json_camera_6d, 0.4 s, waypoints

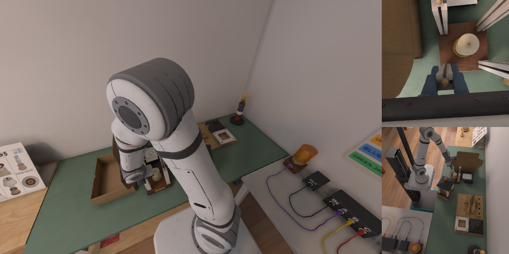R -242 262 657, -13 50 86, 92 -26 28, 21. Base. Camera 799, 0 -74 -67
{"arm": {"position": [-0.242, 0.262, 0.657], "rotation": [-0.364, -0.828, 0.428, 0.923, -0.258, 0.285], "gripper": 0.021}, "base": [0.000, 0.000, 0.000]}

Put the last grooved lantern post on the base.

{"arm": {"position": [-0.242, 0.274, 0.668], "rotation": [-0.363, -0.828, 0.428, 0.923, -0.257, 0.285], "gripper": 0.000}, "base": [0.000, 0.000, 0.000]}
